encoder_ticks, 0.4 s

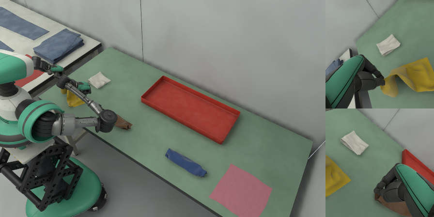R joints 67 32 -71 131 33 -108 84, 395 -26 147, 0 0 -100, 100 -7 0, 0, tips 8 48 121, 19 42 122, 6 43 74, -10 40 65, -21 39 59. L joints 44 74 -44 142 48 -77 59, 402 197 144, -1 -1 -100, -100 8 1, 0, tips 15 -44 125, 16 -56 127, 6 -45 63, -10 -43 56, -22 -42 51. Torso joints 254. Base. Camera -218 -1026 1274, 55 36 -76, 58 -82 3
2807,2407,1240,3541,2424,820,3004,0,8,48,121,19,42,122,6,43,74,-10,40,65,-21,39,59,2550,2887,1552,3663,2589,1171,2722,0,15,-44,125,16,-56,127,6,-45,63,-10,-43,56,-22,-42,51,254,0,0,2048

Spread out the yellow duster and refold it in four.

2807,2408,1239,3540,2423,821,3004,0,13,42,124,18,51,126,6,44,74,-10,40,65,-21,40,60,2551,2887,1552,3662,2589,1171,2721,0,21,-86,102,25,-14,102,6,-45,63,-10,-43,55,-21,-41,51,254,0,0,2048
